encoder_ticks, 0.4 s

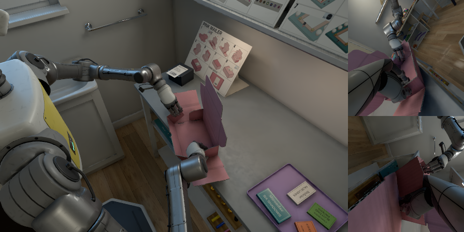R joints 20 44 -56 117 19 -37 -31, 565 -112 823, 68 0 -73, 0 100 0, 0, tips 17 41 133, 24 54 136, 6 52 133, -11 50 131. L joints 29 49 -42 114 76 -53 -56, 575 144 869, 35 -16 -92, 14 98 -11, 0, tips 17 -42 133, 25 -55 135, 6 -55 134, -12 -54 132. Torso joints 772. Base. Camera 212 -545 1637, 32 63 -71, 86 -51 -7
2274,2551,1415,3379,2266,1628,1696,0,17,41,133,24,54,136,6,52,133,-11,50,131,2383,2608,1576,3349,2911,1446,1413,0,17,-42,133,25,-55,135,6,-55,134,-12,-54,132,772,0,0,2048

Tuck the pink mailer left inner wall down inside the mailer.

2278,2550,1411,3371,2274,1630,1695,0,20,77,114,19,32,125,5,44,129,-11,46,129,2384,2608,1575,3348,2911,1446,1414,0,22,-77,114,20,-36,124,6,-44,129,-11,-47,129,771,0,0,2048
